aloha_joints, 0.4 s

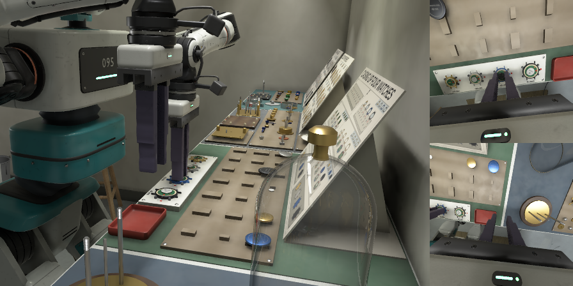R joints 125 60 -104 103 -69 103 -142, 420 -317 143, 0 0 -100, 8 -100 0, 29. L joints 109 5 -99 100 107 -80 97, 352 -51 25, 0 0 -100, 8 -100 0, 18. Torso joints 268. Base. Camera 675 -837 332, -29 92 -27, 95 31 4
[1.895, 0.080, -1.724, 1.741, 1.874, -1.399, 1.689, 0.14, 2.190, 1.050, -1.818, 1.792, -1.211, 1.790, -2.481, 0.23, 0.268, 0.000, 0.000, 0.000]

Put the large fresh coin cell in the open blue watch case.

[1.894, 0.083, -1.725, 1.745, 1.871, -1.398, 1.690, 0.26, 2.190, 1.050, -1.818, 1.792, -1.211, 1.791, -2.481, 0.23, 0.268, 0.000, 0.000, 0.000]
